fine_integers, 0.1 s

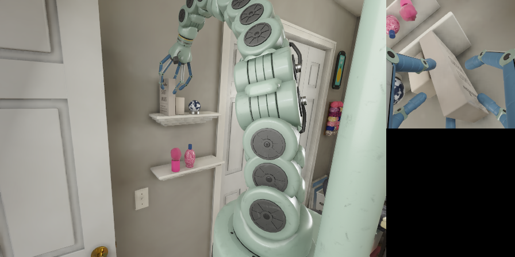R 407 -439 429, 42 -43 -80, 56 -57 60, 80, tips 0 -44 191, 42 -14 191, 28 39 191, -27 38 191, -42 -14 191. Camera 123 352 401, 21 -96 -20, -98 -22 3
40671,-43859,42885,23363,9527,3186,8021,0,-4417,19134,4173,-1356,19106,2825,3889,19100,-2744,3777,19122,-4175,-1356,19098

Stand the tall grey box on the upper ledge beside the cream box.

39720,-43006,43080,23361,9524,3188,10380,0,-5852,19138,5608,-1817,19107,3597,4968,19100,-3515,4856,19122,-5610,-1818,19099
